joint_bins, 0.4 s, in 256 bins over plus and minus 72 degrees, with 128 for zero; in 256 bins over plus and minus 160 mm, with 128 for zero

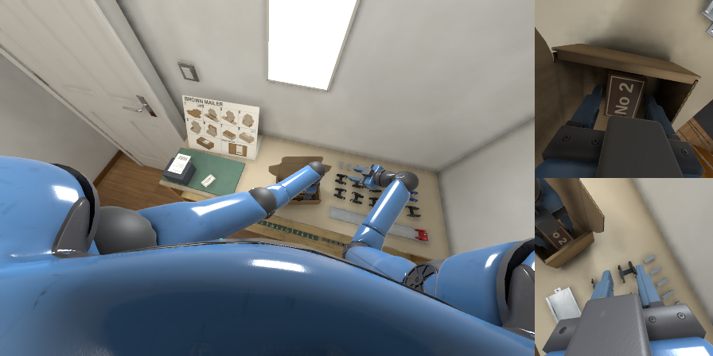R joints 31 9 93 38 -88 -97, 542 -332 1018, 48 42 -77, 86 -41 31, 40. L joints -41 36 36 0 -72 -40, 483 -136 881, 0 0 -100, -99 -16 0, 68. Torso joints 845. Base. Head 9 63. Camera 93 9 1751, 45 7 -89, 15 -99 0

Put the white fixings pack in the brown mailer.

128 128 128 128 128 128 107 130 113 173 128 98 128 185 128 128 128 128 128 128
